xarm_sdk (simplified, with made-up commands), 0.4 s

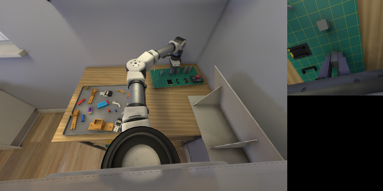R 843 -266 48, 0 -1 -100, 100 1 0, 16. Base. Head -3 54. Camera 244 -6 570, 58 -3 -81, -6 -100 0
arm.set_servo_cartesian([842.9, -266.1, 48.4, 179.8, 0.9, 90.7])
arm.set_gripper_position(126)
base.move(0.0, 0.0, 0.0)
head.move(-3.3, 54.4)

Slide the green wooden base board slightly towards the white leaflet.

arm.set_servo_cartesian([831.1, -248.2, 48.0, 179.7, 0.0, 89.8])
arm.set_gripper_position(1)
